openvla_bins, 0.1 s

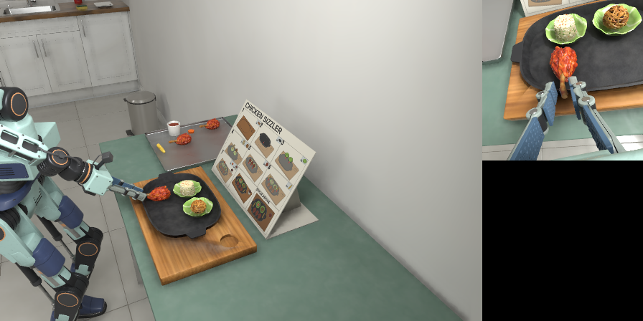R -333 105 1232, 63 36 68, 53 44 -73, 23. Base. Camera 807, -1 -85 -53

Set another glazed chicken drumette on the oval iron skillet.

125 122 122 128 128 128 43 128 128 128
